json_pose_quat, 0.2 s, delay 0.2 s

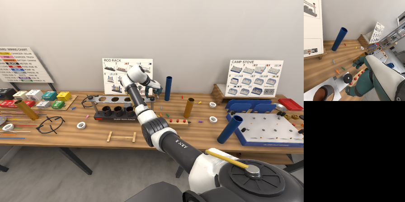R 593 -328 280, 1 -1 -100, 3 -100 1, 66, tips 15 6 124, 24 87 126, 6 87 125, -10 41 66, -21 39 60. Base. Head -28 42. Camera 67 -42 763, 66 -35 -67, -47 -88 0
{"arm": {"position": [0.593, -0.328, 0.280], "rotation": [0.004, 1.000, 0.017, 0.004], "gripper": 0.066, "thumb": [0.015, 0.006, 0.124], "index": [0.024, 0.087, 0.126], "middle": [0.006, 0.087, 0.125], "ring": [-0.010, 0.041, 0.066], "little": [-0.021, 0.039, 0.060]}, "base": [0.000, 0.000, 0.000], "head": [-0.487, 0.733]}

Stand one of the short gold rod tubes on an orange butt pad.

{"arm": {"position": [0.564, -0.417, 0.297], "rotation": [0.003, 1.000, -0.012, 0.004], "gripper": 0.067, "index": [0.024, 0.088, 0.126], "middle": [0.006, 0.088, 0.125]}}
